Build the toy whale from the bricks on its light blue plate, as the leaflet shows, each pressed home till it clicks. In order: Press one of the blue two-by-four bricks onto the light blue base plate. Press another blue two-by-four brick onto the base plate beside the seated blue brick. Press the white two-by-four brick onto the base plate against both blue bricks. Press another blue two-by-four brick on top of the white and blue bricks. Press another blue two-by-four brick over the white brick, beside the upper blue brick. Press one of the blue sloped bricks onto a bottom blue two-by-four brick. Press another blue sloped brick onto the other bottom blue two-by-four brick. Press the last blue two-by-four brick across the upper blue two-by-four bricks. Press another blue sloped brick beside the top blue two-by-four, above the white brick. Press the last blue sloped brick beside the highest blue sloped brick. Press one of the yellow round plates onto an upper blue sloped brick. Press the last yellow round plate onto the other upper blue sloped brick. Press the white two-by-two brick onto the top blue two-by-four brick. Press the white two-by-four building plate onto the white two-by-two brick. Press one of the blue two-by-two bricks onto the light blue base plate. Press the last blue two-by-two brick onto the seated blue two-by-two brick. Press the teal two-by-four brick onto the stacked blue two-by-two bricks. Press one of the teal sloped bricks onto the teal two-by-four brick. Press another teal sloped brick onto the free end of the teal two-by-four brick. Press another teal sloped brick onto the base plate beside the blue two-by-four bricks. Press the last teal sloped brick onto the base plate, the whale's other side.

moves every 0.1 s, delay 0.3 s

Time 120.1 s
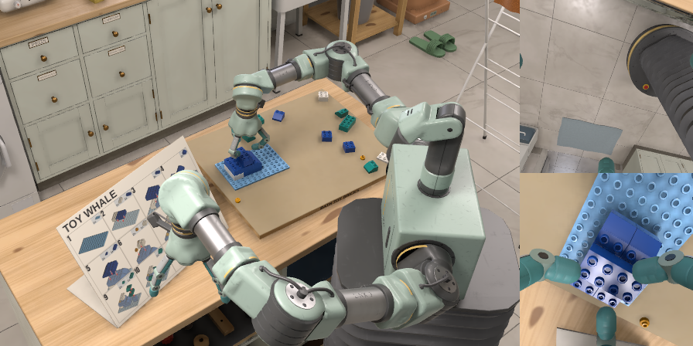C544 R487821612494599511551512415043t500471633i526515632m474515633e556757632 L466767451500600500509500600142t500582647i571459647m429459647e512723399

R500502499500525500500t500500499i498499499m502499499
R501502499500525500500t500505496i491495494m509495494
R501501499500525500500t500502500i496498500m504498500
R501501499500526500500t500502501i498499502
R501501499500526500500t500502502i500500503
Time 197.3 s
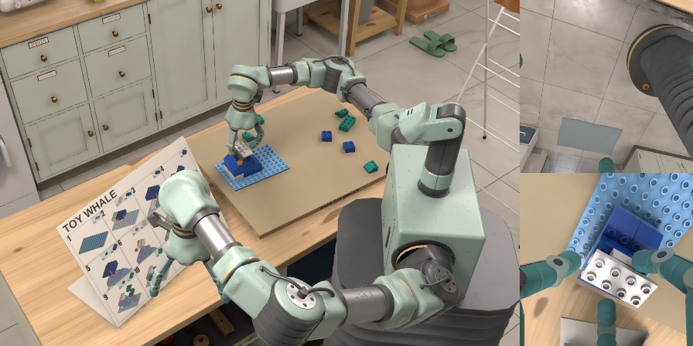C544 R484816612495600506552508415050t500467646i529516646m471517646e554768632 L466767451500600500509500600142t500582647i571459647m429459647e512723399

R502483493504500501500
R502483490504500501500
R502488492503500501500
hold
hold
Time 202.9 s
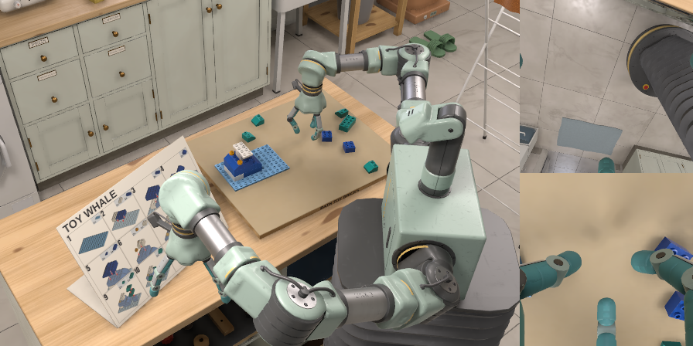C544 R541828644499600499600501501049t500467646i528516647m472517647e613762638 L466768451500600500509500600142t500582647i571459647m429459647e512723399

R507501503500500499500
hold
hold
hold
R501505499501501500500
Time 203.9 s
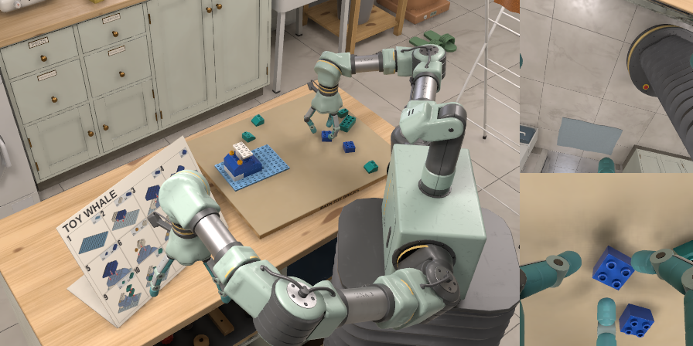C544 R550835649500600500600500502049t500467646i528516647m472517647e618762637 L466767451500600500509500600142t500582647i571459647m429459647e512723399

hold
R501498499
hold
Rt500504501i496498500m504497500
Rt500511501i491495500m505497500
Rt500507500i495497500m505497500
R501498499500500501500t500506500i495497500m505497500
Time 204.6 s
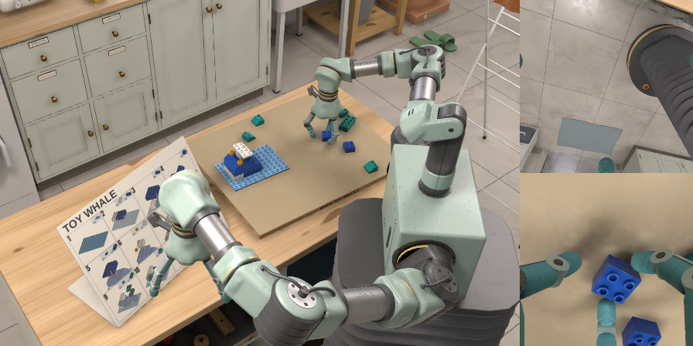C544 R550837649500600500600500502049t500467646i528516647m472517647e618762637 L466767451500600500509500600142t500582647i571459647m429459647e512723399

Rt500502499i499499499m503498499
Rt500505499i494497498m505497498
R501498499500500501500t500508497i490495496m510495496
Rt500510496i485492494m514493494
R501498499500500500500i486494494
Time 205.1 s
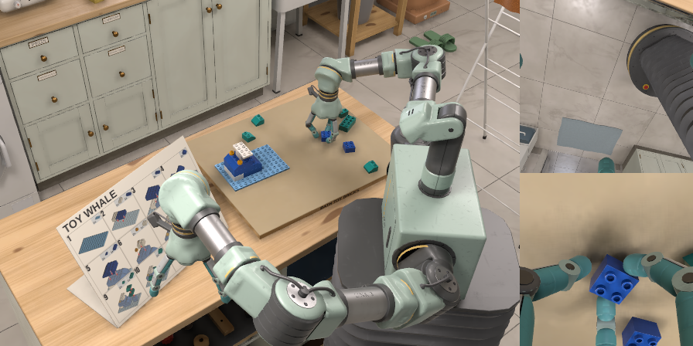C544 R550837649499600500600501502033t500478646i522512647m477512647e618762637 L466767451500600500509500600142t500582647i571459647m429459647e512723399

R500499499500500499500t500494502i498502500m504501500
R500497498t500493503i498502501
R497490496t500493503i497502501m505501501
R491481493500502499500t500498501i496502500m506500500
R476479485500511500500t500501499i495501499
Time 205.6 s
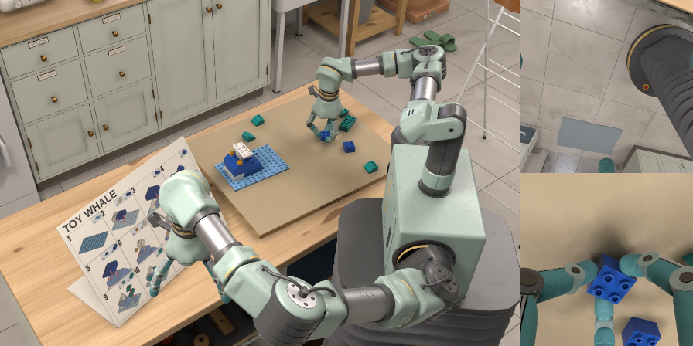C544 R550837649499600500600501502029t500481646i521510647m478511647e618762637 L466767451500600500509500600142t500582647i571459647m429459647e512723399

R461482476500522500500i494500498m506499498
R449489469500534500500i493499498m507499498
R444493466500542500500m507499497
R443497466500546500500i492499497m508499497
R444497466500547500500
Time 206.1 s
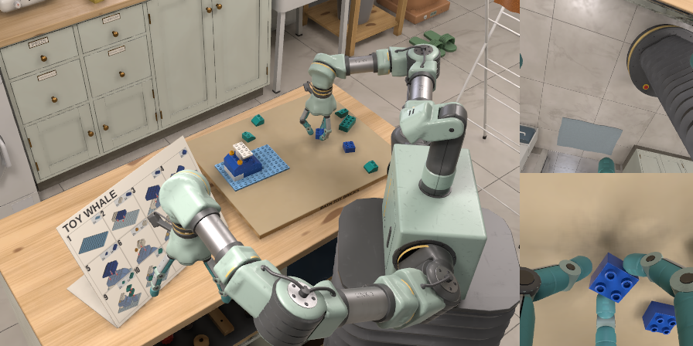C544 R540831643500600500599500486032t500478646i522512648m478512648e608763639 L467767451500600500509500600142t500582647i571459647m429459647e512723399

R447499468500544500500i491498497m508499497
R451501470500538500500i491498497m509499497e442504496
R461505475500526500500
R472506481500516500500i490498496m510498496
R485506489
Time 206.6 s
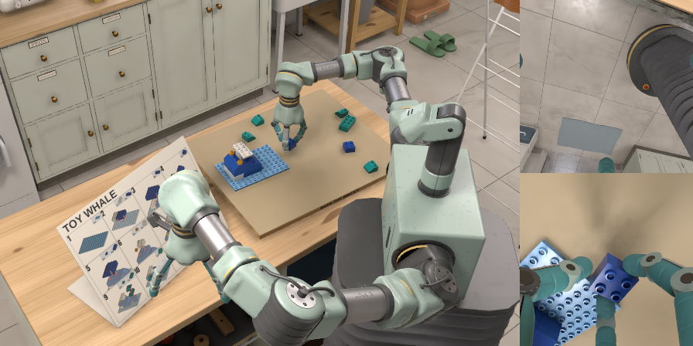C544 R515830629500600500568500427032t500478646i522512647m479512647e583766640 L466767451500600500509500600142t500582647i571459647m429459647e512723399

Ri489498496
Rm511499496
Ri488498496
Rm512499496
R501498499i487498496
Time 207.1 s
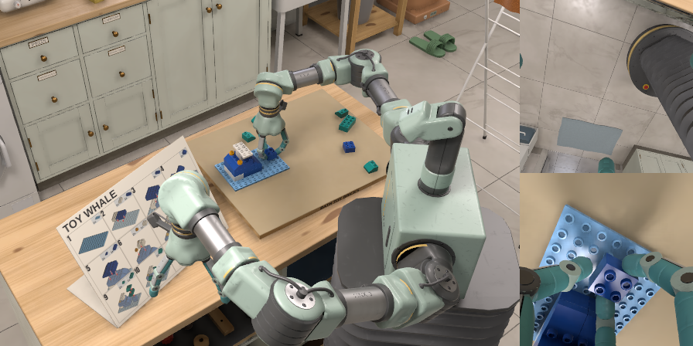C544 R505833623501600500553499415031t500478646i522512647m479511647e574767638 L466767451500600500509500600142t500582647i571459647m429459647e512723399

R501499499
R501503500501498500500m513498495
R501505500501497499500i486497495
R501505500m514498495
R500502500i485497495
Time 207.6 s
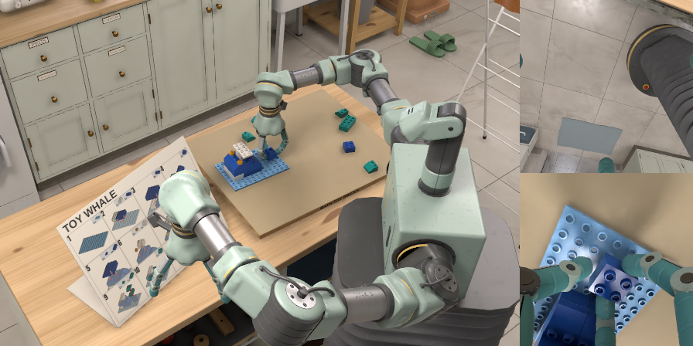C544 R505833623501600500553499415031t500478646i521511647m479511647e574767638 L466767451500600500509500600142t500582647i571459647m429459647e512723399

R500500499
R500499498m515498495
R501499497i484497494
R502499498
R503499499i483498494m516499495
R503500500
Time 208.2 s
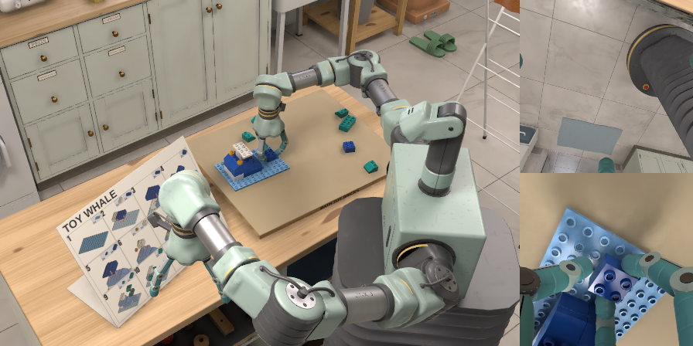C544 R505835623502600500555499417031t500478646i521511647m479511647e573768638 L466767451500600500509500600142t500582647i571459647m429459647e512723399

R501500500i483498494
Ri483498494m517498494
Ri482498494
Rm518498494
hold
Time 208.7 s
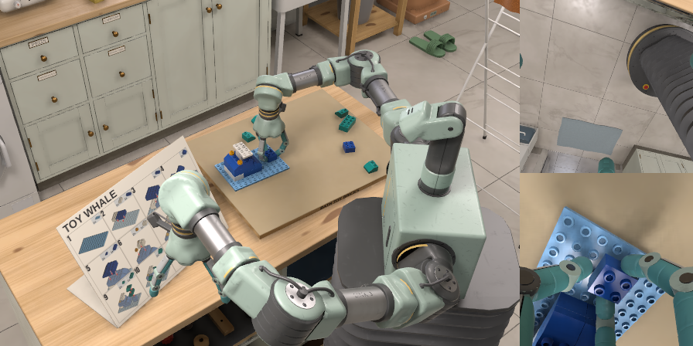C544 R506835623502600500555499416031t500478646i521511647m479511647e573768638 L466767451500600500509500600142t500582647i571459647m429459647e512723399

Ri482497493
Ri481497493m519498493
Rt500493500i488501494m513502494
Rt500489500i492504495m508505495
R500499500i494505495m507506495
R500498500i495504496m506505496
R500497500i496502497m505503497
R500496500i496501498m503502498
R500495500i497501499m503502499
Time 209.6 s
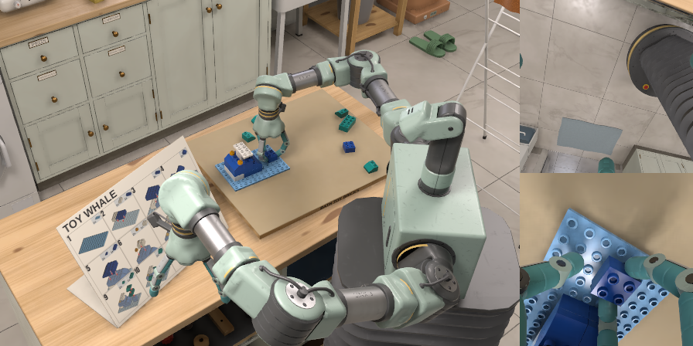C544 R505836624502600500555499416043t500467646i522517645m478517645e573768638 L466767451500600500509500600142t500582647i571459647m429459647e512723399

R500494499i498501500m502502500
R501490499i499500500m501501500
R501484498501500501500i500500501m500501501
R502479497504500503500i500500501
R502479494508500507500i501499501m499500501
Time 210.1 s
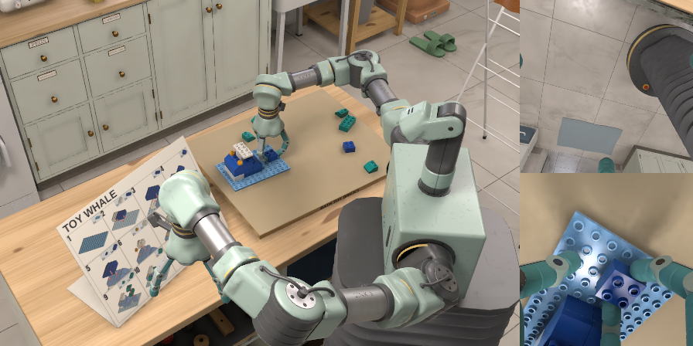C544 R505834624502600500555499417046t500467646i522519644m478520644e573767638 L466767451500600500509500600142t500582647i571459647m429459647e512723399

R503484492510500508500i502499501m499500501
R502491493507500506500i504497501m496497501
R501495496i504498501m496496501
hold
Ri502500500m498499500
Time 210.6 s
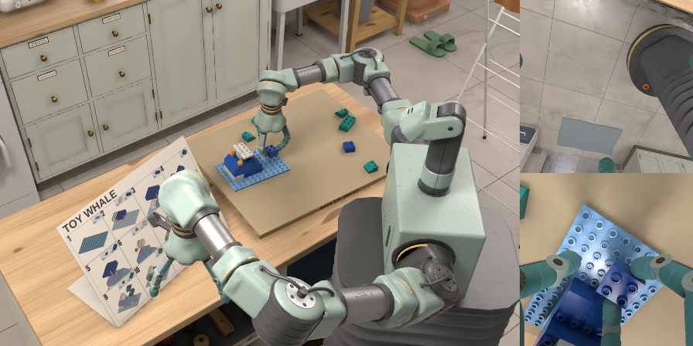C544 R505827622493599510555512417048t500467646i525518646m475519646e576766639 L466767451500600500509500600142t500582647i571459647m429459647e512723399

hold
R503500497498500499500t500501500i499499500m501499500
R508503493493503495500t500507498i490494497m510494497
R510505490489504492500t500501500i498499500m502499500
R508504492t500509497i489493496m511494496
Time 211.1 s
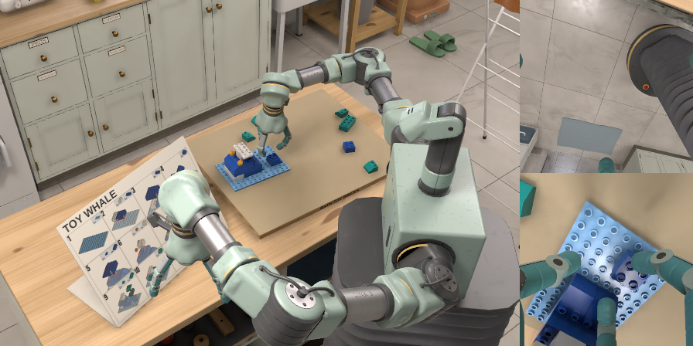C544 R505827622493599510555512417050t500467646i528517646m472516646e576765639 L466767451500600500509500600142t500582647i571459647m429459647e512723399

R504501495t500499501i504502501m496502501
hold
hold
R501498499500501500500t500498501
hold
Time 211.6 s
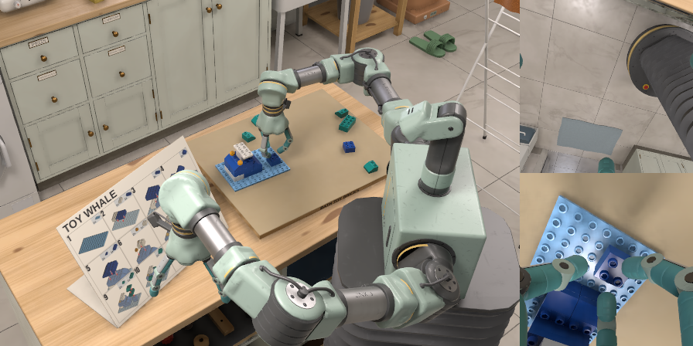C544 R508829620501600500552500415036t500473645i522513645m478513645e576766639 L466767451500600500509500600142t500582647i571459647m429459647e512723399

hold
R501506499
R501512498
R501516498
R501513498499500501500
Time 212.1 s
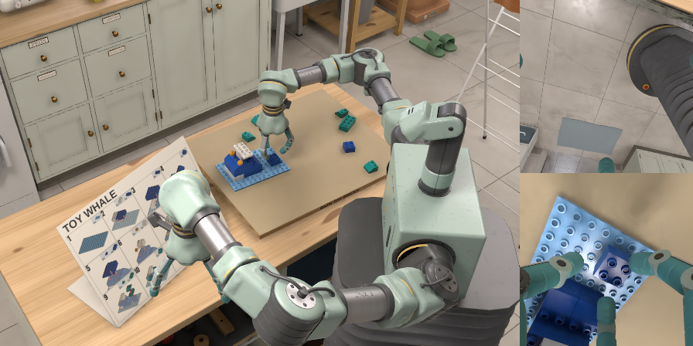C544 R508829619501600500551500414045t500469647i526515646m474515646e576766639 L466767451500600500509500600142t500582647i571459647m429459647e512723399

R501508499
hold
hold
hold
R501498499501500500500t500505500i497498501m502499501
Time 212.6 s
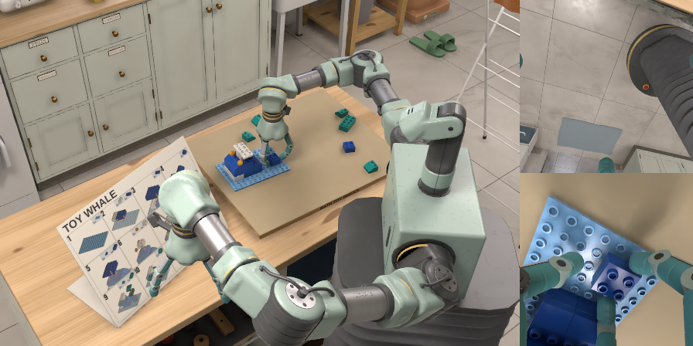C544 R508835619500600499551499414045t500469647i526515646m474515646e576768639 L466767451500600500509500600142t500582647i571459647m429459647e512723399

Rm503498501
Rt500506500i496498500m504498500
R501498499501500501500t500505500i495497500m505497500
Rt500501500i497498500m502499500
Rt500503498i495497498m504497498
R501499499t500506497i490495495m509495496
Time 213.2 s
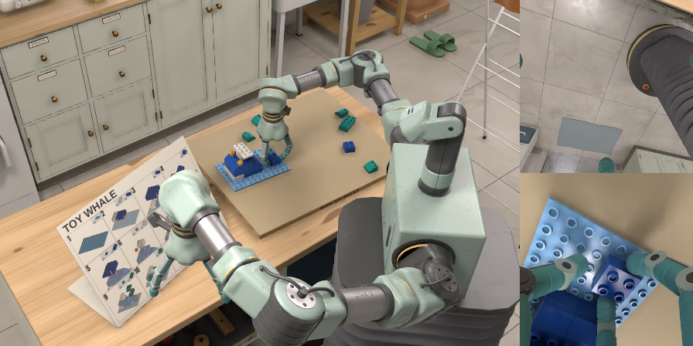C544 R508835619500600500551500414037t500475647i524514647m477514647e576768639 L466767451500600500509500600142t500582647i571459647m429459647e512723399

Rt500510496i486492493m514493494
R501499499499500499500t500507497m513494494
R501497499
R500491500i487496495
R499486502
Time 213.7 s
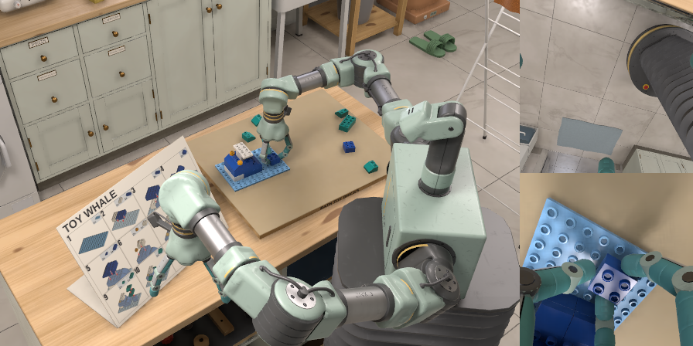C544 R508835619499600501551501414027t500483644i521509645m479510646e576768639 L466767451500600500509500600142t500582647i571459647m429459647e512723399

R498489505t500503499
R497497508501501500500
R497502507
hold
Rm513497495
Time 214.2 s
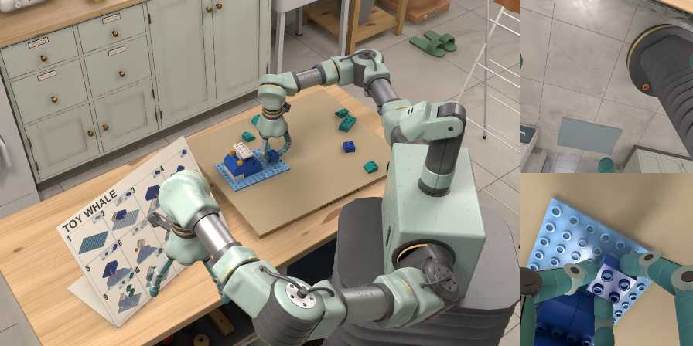C544 R507832621500600500551500414027t500483644i521509645m479509645e575767639 L466767451500600500509500600142t500582647i571459647m429459647e512723399

Ri486497495
hold
hold
hold
R501502499504500504500
R501505499506499507500
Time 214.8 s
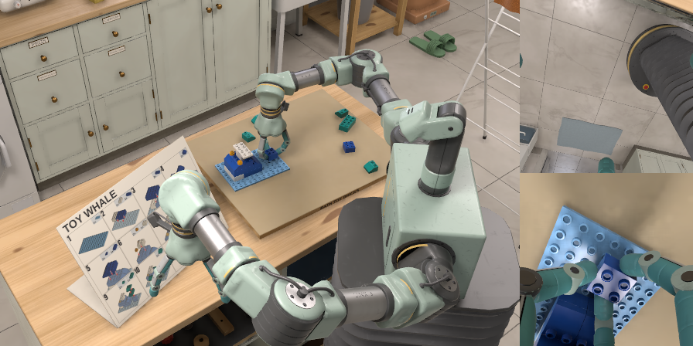C544 R506833622500600500551500414026t500483644i521509646m479509645e575767638 L466767451500600500509500600142t500582647i571459647m429459647e512723399

R501506499506499507500
R501503500
R500500499
R500499498
R501499497
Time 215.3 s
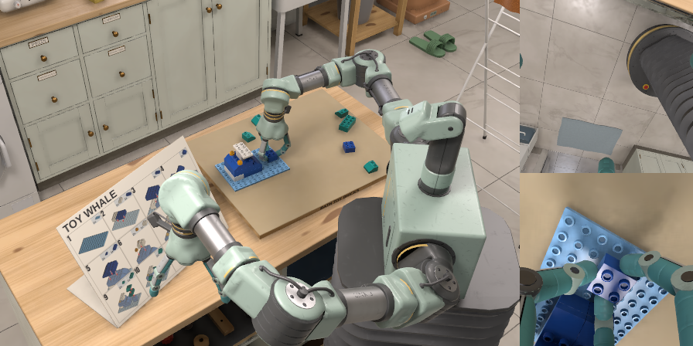C544 R506835623493600506551509414026t500483644i521509646m479509645e577768639 L466767451500600500509500600142t500582647i571459647m429459647e512723399

R502499498
hold
R503499500
R502500500
R501500499m513498495
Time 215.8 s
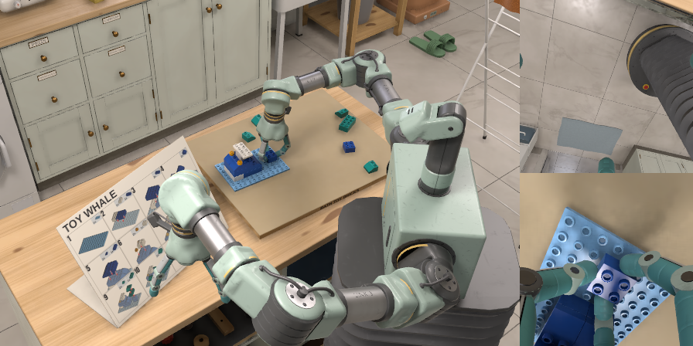C544 R506835622493600506551509415026t500483644i521509646m479509645e577768639 L466767451500600500509500600142t500582647i571459647m429459647e512723399

hold
hold
R500500500i489498496m510498497
R500499500t500501500i496499499m504499499
Rt500499500i501500500m499500500
R500499500t500497500i502501500m498501500
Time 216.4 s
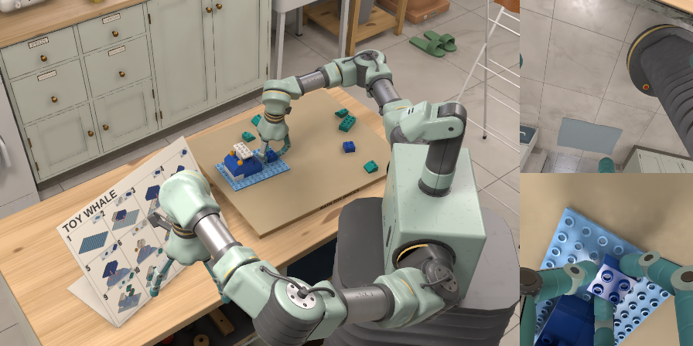C544 R506835622493600506551509414026t500483644i521509645m479509645e577768639 L466767451500600500509500600142t500582647i571459647m429459647e512723399

R500499501t500496500i503502500m498502500
R500497501t500495500i503502500m497502500
R500495500t500491501i504504500m496504500
R501491499t500491502
R501486499i502503501m498503501
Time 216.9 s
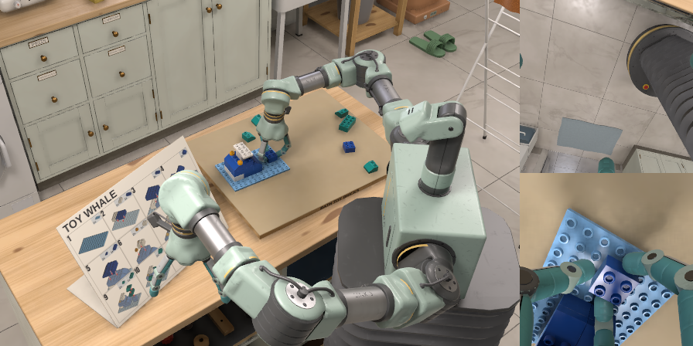C544 R506835623494600506551509414036t500478644i525512646m475512646e577768639 L466767451500600500509500600142t500582647i571459647m429459647e512723399

R502480498501500500500t500496502
R503479497503500500500t500498501
R505482496504500500500
R504488496504500500500
hold
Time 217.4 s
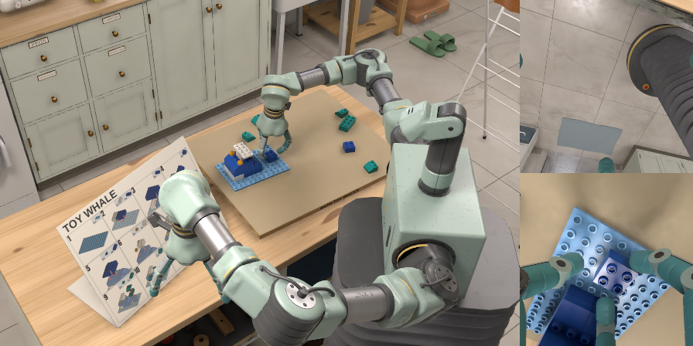C544 R506829623493599508551510415047t500469647i528515647m472515647e578766639 L466767451500600500509500600142t500582647i571459647m429459647e512723399

hold
hold
R501500499500509500500t500504500i496498500m504498500
R501501499500518500500t500512500i489494500m511494500
R501502499500525499500t500512500i489494500m511494500
